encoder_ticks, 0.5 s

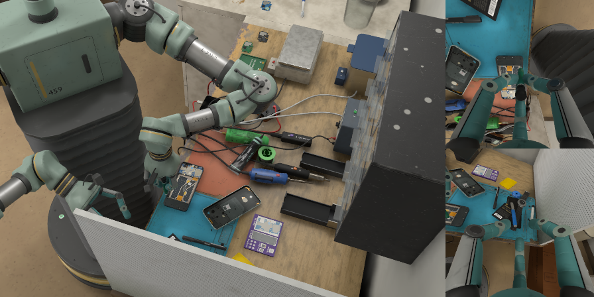R joints 78 31 -127 142 15 -94 -130, 411 -30 141, 71 50 -50, 49 -86 -15, 36, tips 0 -26 146, 23 13 147, -22 12 146. L joints 70 37 -89 134 108 -113 -153, 335 132 102, 0 0 -100, -29 -96 0, 7, tips 0 14 146, 9 -5 147, -8 -3 146. Torso joints 377. Base. Camera 1015 -79 1259, -50 29 -82, 48 87 1
2934,2401,607,3666,2217,977,565,36,0,-26,146,23,13,147,-22,12,146,2847,2468,1031,3569,3275,758,306,7,0,14,146,9,-5,147,-8,-3,146,377,0,0,2048

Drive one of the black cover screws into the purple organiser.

2934,2401,607,3666,2218,977,565,36,0,-25,146,22,13,146,-22,12,146,2869,2470,988,3567,3244,806,684,17,1,-14,128,-11,17,129,6,13,134,377,0,0,2048
